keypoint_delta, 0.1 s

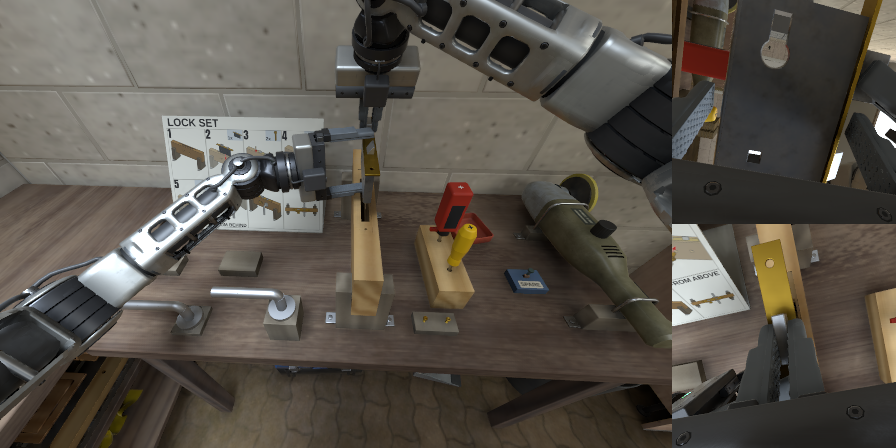R 58 185 446, 2 91 41, 100 0 -4, 8. L 49 241 410, 98 0 22, 0 -100 0, 99. Base. Head 2 44. Camera 1342, 0 69 72, 100 0 0

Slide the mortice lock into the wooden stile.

R500499500507501499493501500 L500500500499496499499505499 B500500500
